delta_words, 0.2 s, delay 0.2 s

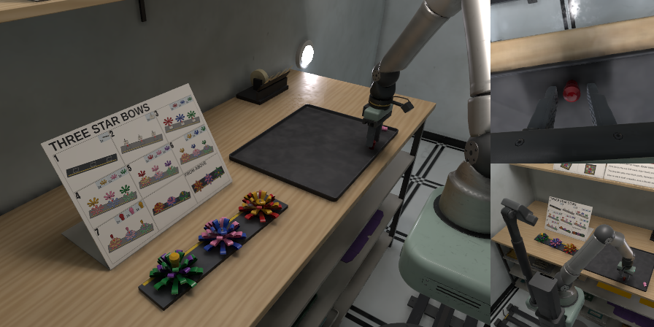R 415 620 1122, 0 100 0, -65 0 -76, 35. Camera 1455, 0 53 84, 100 0 0

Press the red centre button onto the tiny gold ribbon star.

R right 1 up 5 close 35
